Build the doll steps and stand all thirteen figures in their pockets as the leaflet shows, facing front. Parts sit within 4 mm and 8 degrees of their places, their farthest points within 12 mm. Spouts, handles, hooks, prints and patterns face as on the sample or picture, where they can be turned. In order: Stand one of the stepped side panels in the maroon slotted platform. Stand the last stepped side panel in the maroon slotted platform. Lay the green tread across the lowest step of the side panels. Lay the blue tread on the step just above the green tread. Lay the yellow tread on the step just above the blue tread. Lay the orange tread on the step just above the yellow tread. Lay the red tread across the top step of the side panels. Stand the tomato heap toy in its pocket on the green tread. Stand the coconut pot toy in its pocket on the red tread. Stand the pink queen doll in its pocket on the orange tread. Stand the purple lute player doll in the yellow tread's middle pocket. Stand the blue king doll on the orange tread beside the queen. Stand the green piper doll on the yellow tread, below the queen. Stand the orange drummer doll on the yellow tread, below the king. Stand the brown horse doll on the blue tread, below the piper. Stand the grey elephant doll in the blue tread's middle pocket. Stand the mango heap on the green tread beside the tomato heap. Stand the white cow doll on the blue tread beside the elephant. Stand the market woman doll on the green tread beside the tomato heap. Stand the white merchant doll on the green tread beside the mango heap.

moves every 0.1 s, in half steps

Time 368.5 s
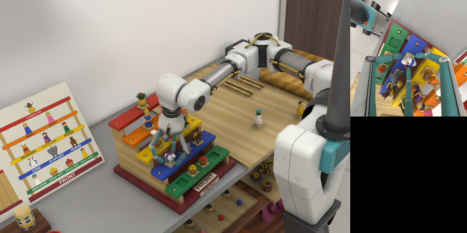C535 R475722502489599510427485567049t500469699i527515699m473515699e559652547

hold
hold
R500494496t500499500
R500476496
R502450498
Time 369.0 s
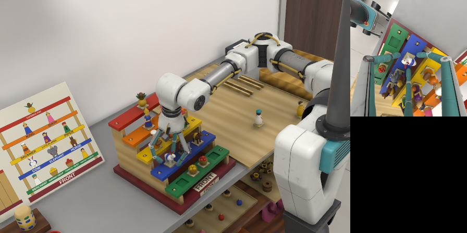C535 R475722502489599510427485567054t500466699i529517699m471517699e559652547

R508412504500500498500
R524384514t500502500i498499500m502499500
R557386537498500496500t500505500i496498500m504498500
R595406562496502496500i496498500m504498500e605448538
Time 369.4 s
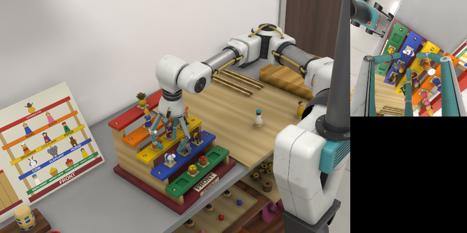C535 R479706504489599510427486567050t500469699i527516699m473516699e562644548

R624444582496502496500t500505500i496498500m504498500e639476545
R640476593496502496500t500504500i496498500m504498500e665492543
R644506597496500494500t500501500i498499500m502499500
R644522597t500505499i493496499m507496499
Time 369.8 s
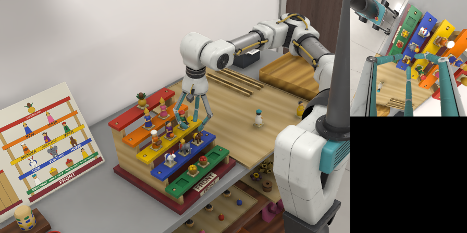C535 R500700519491599507427488568039t500474699i522513699m477514699e586641555

R642532595498500494500t500501500i499499500m501499500
R642536593498502496500t500505499i495497499m505497499
R642536593498502496500t500498501i503501501m498501501
R642536595498502494500t500498501
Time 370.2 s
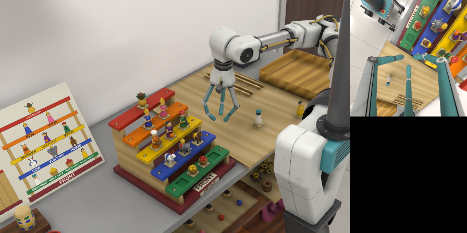C535 R523706534493600506427491568031t500478699i519511699m481511699e615646556

R644534595498500494500e667510457
R644536595498500494500i501501500
R642534595498500496500
R642536595498502496500
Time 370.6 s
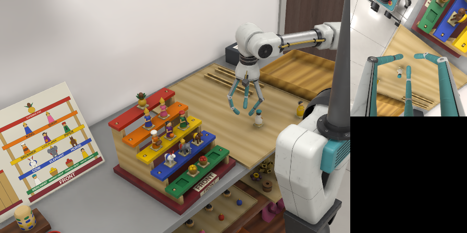C535 R546712550495600504427494568037t500475700i522512700m479512700e641647548

R642536597498502496500
R644536597498502496500
R644534597498502496500
R644534597498500496500
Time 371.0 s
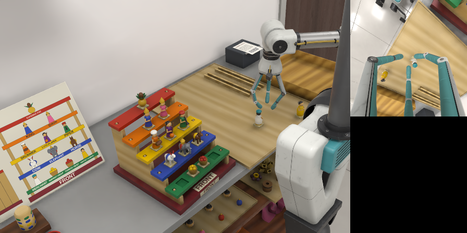C535 R570718566497600502428497569037t500475700i522513700m479512700e659648537

R644536595498500496500
R642536595
R636536591500502496500
R626536582
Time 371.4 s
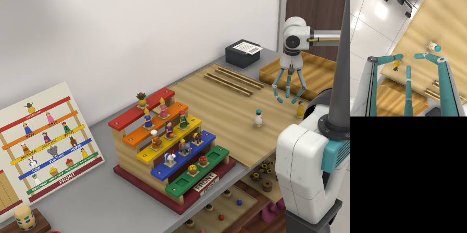C535 R593725582498600500428499569037t500475700i522513700m479512700e669647529

R599532564
R567528543500500498500
R538518523
R518510510
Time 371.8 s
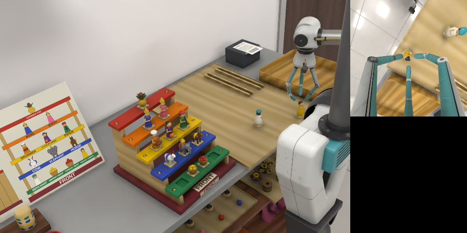C535 R606730591499600500428500569037t500475700i522513700m479512700e671646526

hold
R502500498
hold
hold
hold
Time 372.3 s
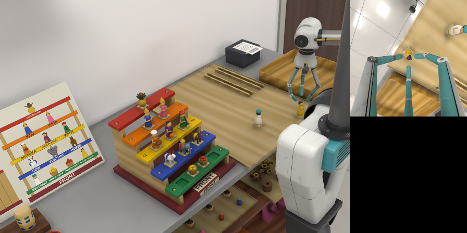C535 R607731592500600500428500569037t500475700i522513700m479512700e671646526

R500514496
R500530494
R500540494
R500536496
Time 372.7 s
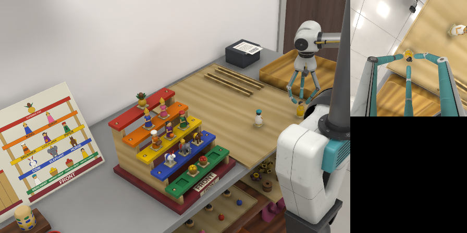C535 R607735592500600500428500569037t500475700i522513700m479512700e671646527

R500524496
hold
hold
Rt500503500i498499500m503498500
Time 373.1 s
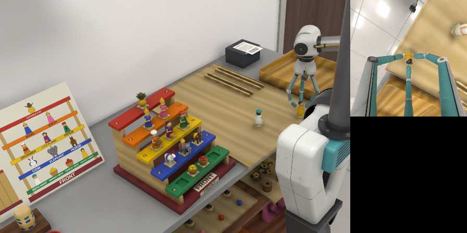C535 R607738592500600500428500569037t500475700i522513700m479512700e671646527

Rt500509500i493496500m507495500
Rt500513500i490494500m511494500
Rt500502500i494497500m501499500
Rt500505498i494496498m507496498
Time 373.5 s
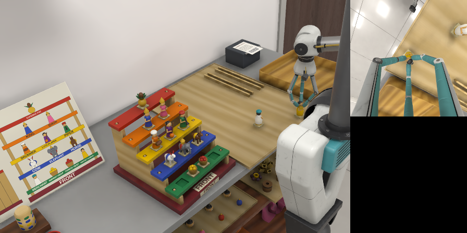C535 R607738592500600500428500569017t500486700i514508700m487507700e671646527

Rt500508497i491495496m510494496
hold
R500486498
R500472498i493496498
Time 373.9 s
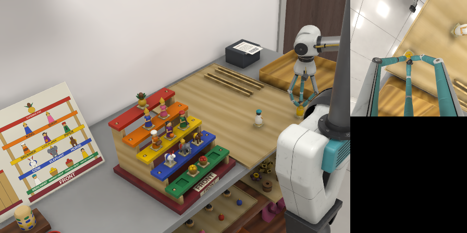C535 R607738592500600500428500569014t500487699i512507698m488507699e671646527

R500454498
R500444496
R500446496
R498456496
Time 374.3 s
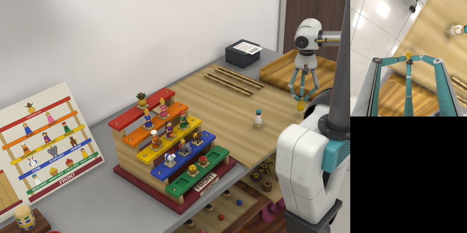C535 R607730592500600500428500569014t500487699i512507699m488507699e672646526

R500470496500500498500
hold
R500490496
hold
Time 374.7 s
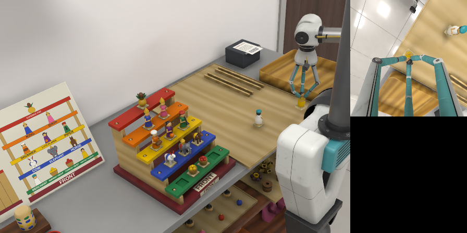C535 R607727592500600500428500569014t500487699i512507699m488507699e672645526

hold
hold
R488494490
R472492477500498500500
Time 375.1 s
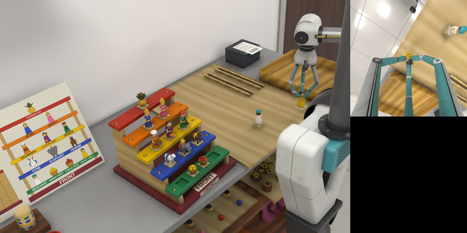C535 R607727591500600500428500569014t500487699i512507699m488507699e672645526

R447488459500496500500
R423486439500494500500
R397482420500494500500
R382480408500494500500
